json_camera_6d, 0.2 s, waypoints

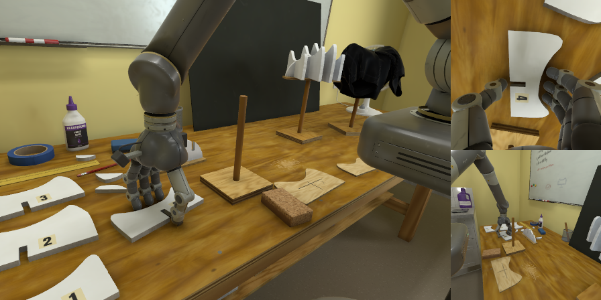R -137 119 582, -7 93 37, -77 -28 57, 74, tips 0 -50 176, 30 48 178, 0 47 178, -30 48 178. Camera 359, 6 -93 -37
{"arm": {"position": [-0.137, 0.119, 0.582], "rotation": [-0.636, 0.243, -0.732, -0.768, -0.285, 0.573], "gripper": 0.074, "thumb": [0.000, -0.050, 0.176], "index": [0.030, 0.048, 0.178], "middle": [0.000, 0.047, 0.178], "ring": [-0.030, 0.048, 0.178]}}

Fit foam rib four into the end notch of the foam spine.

{"arm": {"position": [-0.136, 0.121, 0.583], "rotation": [-0.636, 0.243, -0.732, -0.769, -0.282, 0.574], "gripper": 0.075, "thumb": [0.000, -0.050, 0.176], "index": [0.030, 0.048, 0.178], "middle": [0.000, 0.048, 0.178], "ring": [-0.030, 0.049, 0.178]}}
